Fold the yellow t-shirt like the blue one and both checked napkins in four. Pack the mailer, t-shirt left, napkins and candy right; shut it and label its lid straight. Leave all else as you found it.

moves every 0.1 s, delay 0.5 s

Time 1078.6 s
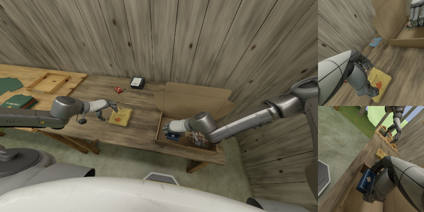C552 R523651312501600509403499524067t512511634i525594635m506594635r489589631e622556300 L423637339506600507436509423068t512491634i525407636m507406635r488406631e350536273 E509552

R522501496t498510499
R519502496t498510499
R517504496t498510499
R516505496t498510500
R514505496t498510500
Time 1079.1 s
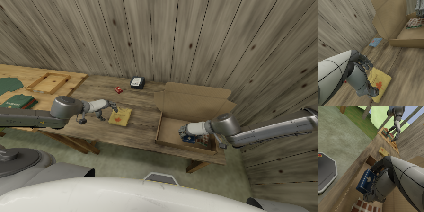C552 R545651309501600509402499519067t512511634i525594635m506594635r489589631e637548284 L423637339506600507436509423068t512491634i525407636m507406635r488406631e350536273 E509552

R512505497t498510499
R511506497t498510499
R510506497t498510499
R508505497t498510499
R507505498t498510499
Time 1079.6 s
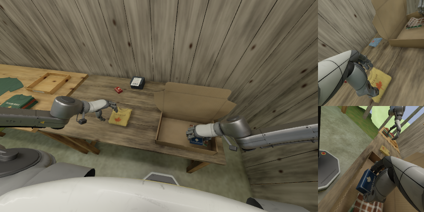C552 R555653307501600509402499519067t512511634i525594635m506594635r489589631e641546277 L423637339506600507436509423068t512491634i525407636m507406635r488406631e350536273 E509552

R506505498t498510499
R505505498t498510499
R504503499t498510499
R502501499t498510499
Rt497510499
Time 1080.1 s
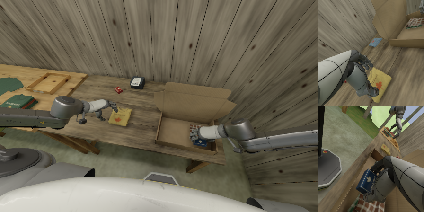C552 R561656306501600509402500519067t512511634i525594635m506594635r489589631e644548273 L423637339506600507436509423068t512491634i525407636m507406635r488406631e350536273 E509552

Rt497510500
Rt497510500
Rt497510499
Rt497510499
R499499499t497510499
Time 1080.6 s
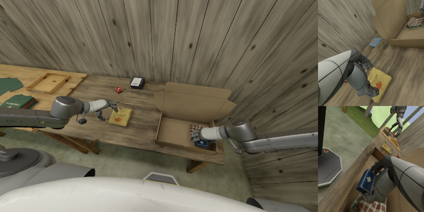C552 R563658305501600509402500519067t512511633i525594635m506594635r489589631e644549271 L423637339506600507436509423068t512491634i525407636m507406635r488406631e350536273 E509552

Rt497510499
Rt497510499
Rt497510499
Rt497510499
R500500498t497510499
R500502498t497510499
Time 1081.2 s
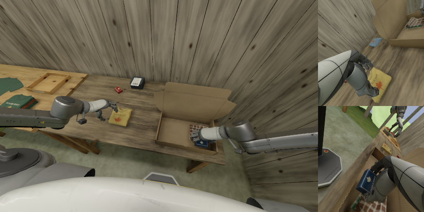C552 R563658305501600509402500519067t512511634i525594635m506594635r489589631e644549271 L423637339506600507436509423068t512491634i525407636m507406635r488406631e350536273 E509552

R500504499t497510499
R501505499t497510499
R501505499t497510499
R500505499t497510499
R500505499t497510499
R500505499t497510499
R500505499t497510499
R500505499t497510499
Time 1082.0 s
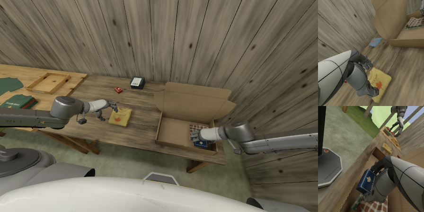C552 R563660305501600509402500519067t512511634i525594635m506594635r489589631e644551271 L423637339506600507436509423068t512491634i525407636m507406635r488406631e350536273 E509552

R501504499t497510499
R501504499t497510499
R500505498t497510499
R500505498t497510499
R500505499t497510499
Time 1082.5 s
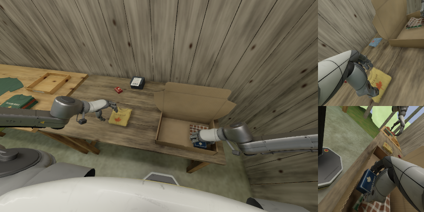C552 R562663305501600509402500519067t512511634i525594635m506594635r489589631e644554271 L423637339506600507436509423068t512491634i525407636m507406635r488406631e350536273 E509552

R500505499t496510499
R500505499t496510499
R500504499t496510499
R500504499t496510499
R500505499t496510499
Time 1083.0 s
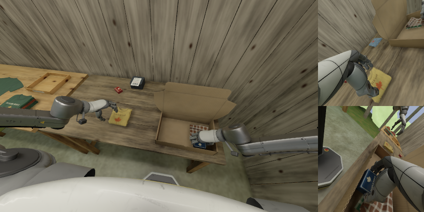C552 R563666305501600509402500519067t512511633i525594635m506594635r489589631e644557271 L423637339506600507436509423068t512491634i525407636m507406635r488406631e350536273 E509552

R500505499t496510499
R501505498t496510499
R501505499t496510499
R500505499t496510499
R499505499t496510499
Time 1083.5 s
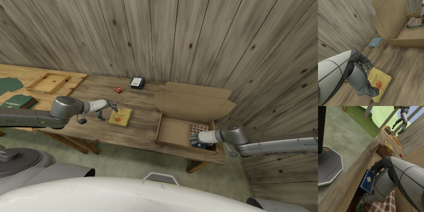C552 R562669305501600509402500519067t512511633i525594635m506594635r489589631e644560271 L423637339506600507436509423068t512491634i525407636m507406635r488406631e350536273 E509552

R500505499t496510499
R501504499t496510499
R501504499t496510499i500495500
R500505499t496510499
R500505498t496510499
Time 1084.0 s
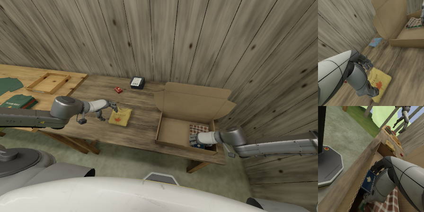C552 R563673305501600509402500519067t512511633i525594635m506594635r489589631e643563271 L423637339506600507436509423068t512491634i525407636m507406635r488406631e350536273 E509552

R500502499t496509499
Rt501511500i499493500m500495500r500498500
hold
hold
Rt501511500
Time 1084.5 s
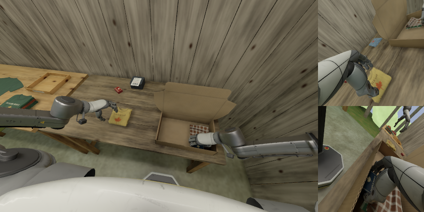C552 R562676305501600509402500519067t512511633i525594635m506594635r489589631e643566271 L423637339506600507436509423068t512491634i525407636m507406635r488406631e350536273 E509552

Rt500510500i499495500m500496500
Rt500504500i500498500m500499500r500503500
Rt499498500i500501500m500501500r500507500
Rt499496500i500502500m500502500r500508500
Rt499496500r500505500
hold
Rt500497500i500503500m500503500r500503500
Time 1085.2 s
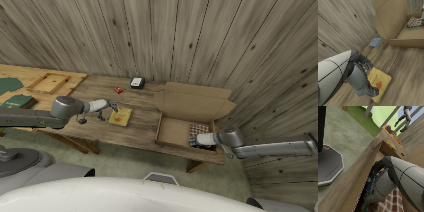C552 R562676305502600509402500519067t512511634i525593635m507594636r489588631e643567271 L423637339506600507436509423068t512491634i525407636m507406635r488406631e350536273 E509552

Rt499496500i500504500m500504500r500504500
hold
hold
hold
hold
hold
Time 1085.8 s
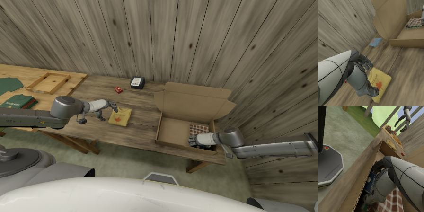C552 R562676305501600509402500519075t511505634i525596635m507596636r489597632e643567270 L423637339506600507436509423068t512491634i525407636m507406635r488406631e350536273 E509552

hold
R500495499
R500489499
R500485499
R500483498
R501481499
R501479499
R500477499
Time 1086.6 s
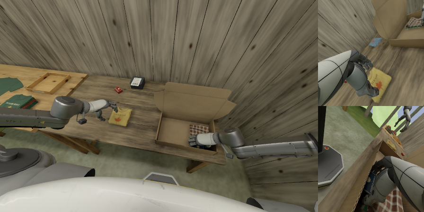C552 R562676305501600509402500519081t511502634i525599635m507599636r489600631e643566271 L423637339506600507436509423068t512491634i525407636m507406635r488406631e350536273 E509552

R500475499
R500474499500501500500
R498474498500502500500
R495475496499504500500
R491476495499506500500e498485501
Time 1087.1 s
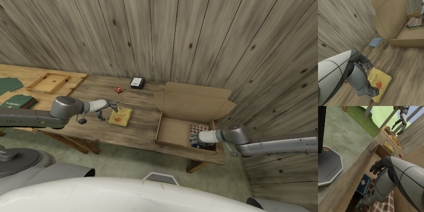C552 R563666305501600509402500519081t511502634i525599635m507599636r489600631e644557271 L423637339506600507436509423068t512491634i525407636m507406635r488406631e350536273 E509552

R488477494500507500500e499489500
R486479493500506500500e499492501
R487481493500505500500e498492503
R489485494500504500500
R494491496
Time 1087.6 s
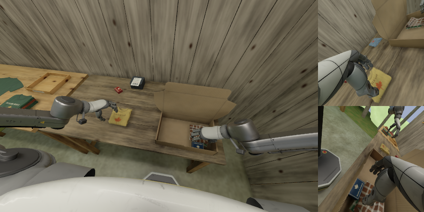C552 R561653304502600509403500522081t511502634i525599635m507599636r489600631e645545270 L423637339506600507436509423068t512491634i525407636m507406635r488406631e350536273 E509552

hold
hold
hold
hold
R498500502500504501500
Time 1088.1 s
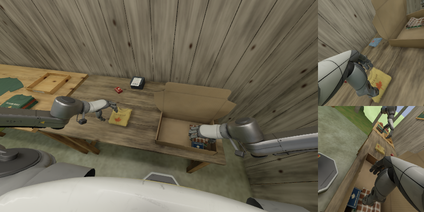C552 R555642302503600508406500533081t511502634i525599635m507599636r489600631e645540270 L423637339506600507436509423068t512491634i525407636m507406635r488406631e350537273 E509552

R496501505500508501500
R494502506499511501500
R494502507499512501500
R493502509500514501500
R492502510500515501500
R492503510500516501500
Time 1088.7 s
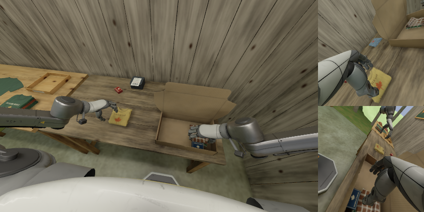C552 R554642302503600508406500535081t511502634i525599635m507599636r489600631e645541270 L423637339506600507436509423068t512491634i525407636m507406635r488406631e350537273 E509552

R492503511500517501500
R491503511499518501500t500502500i500498500m500499500e492518513
R490503511499518501500t500507500i500496500m500498499e490517516
R491503511500518501500t500499500i499500500m500500499
R491503511500517501500t500498500i500502500m500501500
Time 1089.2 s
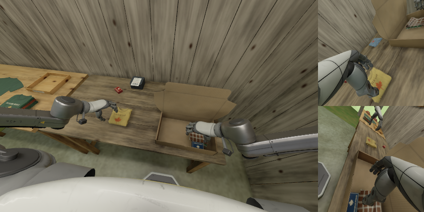C552 R550643307503600505418499557081t511502634i525599635m507599636r489600631e644550272 L423637339506600507436509423068t512491634i525407636m507406635r488406631e350537273 E509552

R492503510500516501500
R493503510500516501500
R493502509499514501500
R493502508500512501500e488509514
R495502506500511501500e489509511
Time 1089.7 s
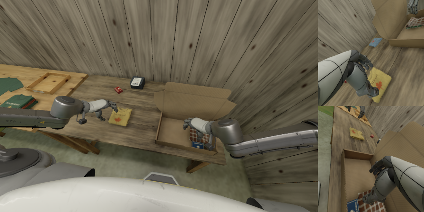C552 R545645313502600502441499581076t511505634i525597635m507598635r489600631e640560278 L423637339506600507436509423068t512491634i525407636m507406635r488406631e350536273 E509552

R496501505500509500500
R498500502500505500500
hold
hold
hold
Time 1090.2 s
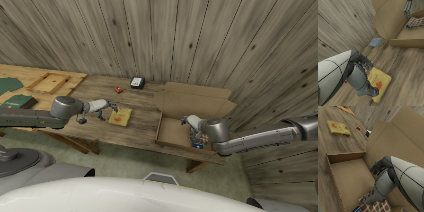C552 R541647319500600500466500594080t511503634i525599635m507599635r489600631e634568285 L423637339506600507436509423068t512491634i525407636m507406635r488406631e350536273 E509552

B501504500
B502511500
B503519499
B504527499
B506535499
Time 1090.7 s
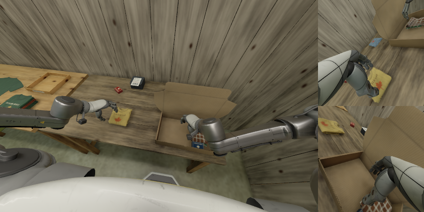C552 R540647321500600500474500597080t511503634i525599635m507599635r489600631e631571287 L423637339506600507436509423068t512491634i525407636m507406635r488406631e350536273 E509552

B507541500
B508547499
B508553499
B509557499
B510561499
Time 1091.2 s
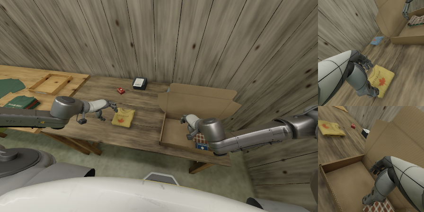C552 R539647321499600500474500597080t511503634i525599635m507599635r489600631e632571287 L422637339506600507436509423068t512491634i525407636m507406635r488406631e351536272 E509552

B511564499
B511566499
L500500499 B511566499
B511567499
B510566499
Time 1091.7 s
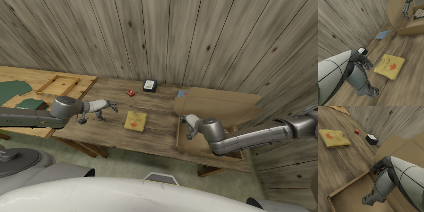C552 R540647321500600500474500597080t511503634i525599635m507599635r489600631e634571286 L423637339506600507436509423068t512491634i525407636m507406635r488406631e353536272 E509552

B510564498
B510561498
B510557499
B509552499
B507547499
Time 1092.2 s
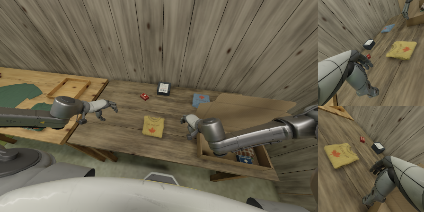C552 R540647320500600500474500597080t511503634i525599635m507599635r489600631e635571286 L423637339506600507436509423068t512491634i525407636m507406635r488406631e354536271 E509552

B506541499
B506534500
B505527500
B503519500
B502511499
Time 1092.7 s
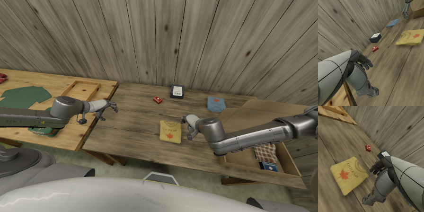C552 R540647320500600500474500597080t511503634i525599635m507599635r489600631e635571286 L423637339506600507436509423068t512491634i525407636m507406635r488406631e353536272 E509552

hold
hold
hold
hold
hold
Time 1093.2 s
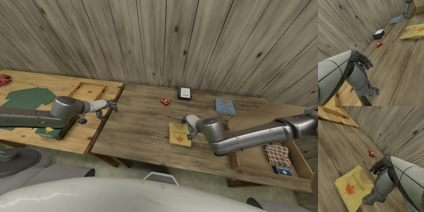C552 R541647320500600500474500597080t511503634i525599635m507599635r489600631e633570286 L424637339506600507436509423068t512491634i525407636m507406635r488406631e352536272 E509552

hold
hold
hold
R501500499500503500500
R499502499500507500500
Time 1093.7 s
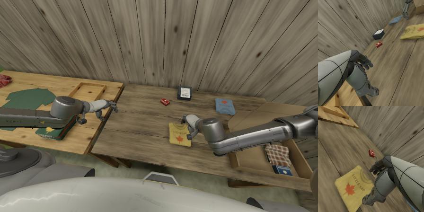C552 R540647321500600500474500597080t511503634i525599635m507599635r489600631e631571287 L423637339506600507436509423068t512491634i525407636m507406635r488406631e350536273 E509552

R498503500500510500500
R498503500500510500500
R498503500500511500500
R498504500501512500500
R498505500501513500500e486514508
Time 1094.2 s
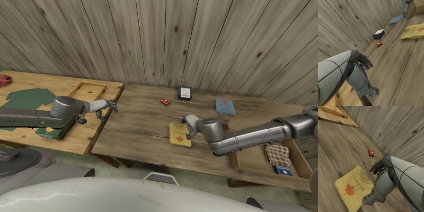C552 R540647321500600500477500597080t511503634i525599635m507599635r489600631e631571287 L423637339506600507436509423068t512491634i525407636m507406635r488406631e350536273 E509552

R498505500500514500500
R498506501500515499500
R498507500500516499500
R497507500500517500500
R498508500500517500500
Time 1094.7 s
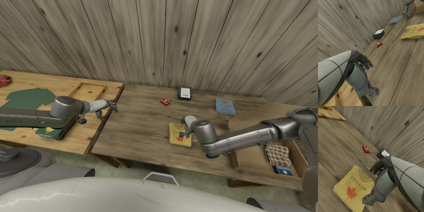C552 R538650321499600500498500600080t511503634i525599635m507599635r489600631e626579290 L423637339506600507436509423068t512491634i525407636m507406635r488406631e350536273 E509552

R498508500501517500500e482518504
R498509500501517500500
R498510500500518499500
R499510500500518499500
R499510499500517500500
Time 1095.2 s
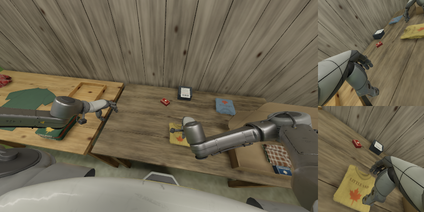C552 R537653322500600500528500596080t511503634i525599635m507599635r489600631e618589292 L423637339506600507436509423068t512491634i525407636m507406635r488406631e350536273 E509552

R499510499500517500500e484517498
R500510500500518500500e484507506
R500510500500517500500e485493516
R500509499500513500500e488490516
R501509499500509499500e491495510
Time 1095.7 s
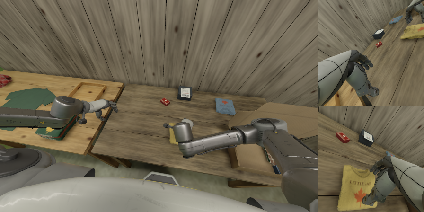C552 R536659323500600500558500581080t511503634i525599635m507599635r489600631e609600292 L423637339506600507436509423068t512491634i525407636m507406635r488406631e350536273 E509552

R501510499500505500500e494500503
R501510499
R501510499
R501510499
R500509499
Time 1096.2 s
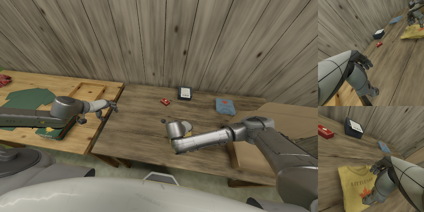C552 R535665323500600500579500561080t511503634i525599635m507599635r489600631e602602296 L423637339506600507436509423068t512491634i525407636m507406635r488406631e350536272 E509552

R501508498
R501507499
R501506499
R500504499
hold
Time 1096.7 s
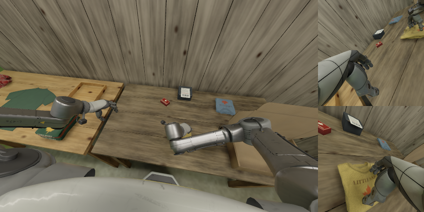C552 R535671323500600500581500559080t511503634i525599635m507599635r489600631e600604296 L423637339506600507436509423068t512491634i525407636m507406635r488406631e350536273 E509552

R501499499
hold
hold
hold
hold
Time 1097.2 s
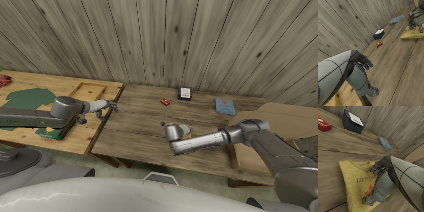C552 R535674323500600500581500559080t511503634i525599635m507599635r489600631e599605295 L423637339506600507436509423068t512491634i525407636m507406635r488406631e350536273 E509552

R501500499
R501501499
hold
R500501499
R500501499
hold
R501500499
R501501499
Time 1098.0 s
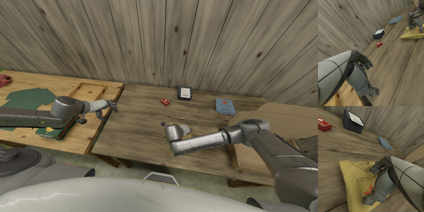C552 R535674323500600500581500559080t511503634i525599635m507599635r489600631e599605295 L423637339506600507436509423068t512491634i525407636m507406635r488406631e350536273 E509552

R502501497500497500500
R503500495500493500500
R505500494500491500500
R506500494500489500500
R506500493500487500500
R507501492500486500500
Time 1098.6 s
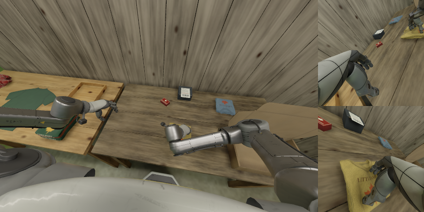C552 R535675323500600500581500559080t511503634i525599635m507599635r489600631e599606294 L423637339506600507436509423068t512491634i525407636m507406635r488406631e350536273 E509552

R507501491500485501500
R507500491500485501500
R507500491500484500500
R508501491500483500500
R508501491500483500500
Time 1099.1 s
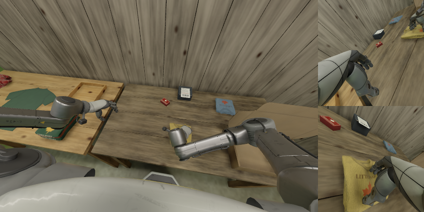C552 R537675320500600500569500573080t511503634i525599635m507599635r489600631e604602294 L423637339506600507436509423068t512491634i525407636m507406635r488406631e350536273 E509552

R508501490500483501500
R508501490500483501500
R508500491500484500500
R507500492499485500500
R507501492499486501500
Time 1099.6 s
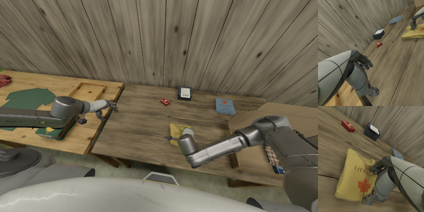C552 R541676316500600500544500590080t511503634i525599635m507599635r489600631e612596293 L423637339506600507436509423068t512491634i525407636m507406635r488406631e350536273 E509552

R507501492500487501500
R506501493500488501500m499499500
R505501494500490500500m499498500
R504501495500492500500
R503501496499495501500m500498500
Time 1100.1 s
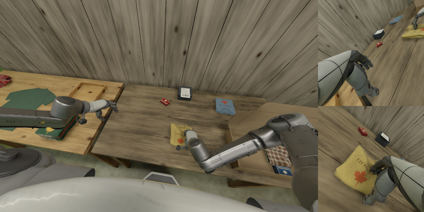C552 R544676312501600500514500599080t511503634i525599635m507600635r489600631e620589290 L423637339506600507436509423068t512491634i525407636m507406635r488406631e350536273 E509552

hold
hold
R501500499500500500500
Rm501498501
hold
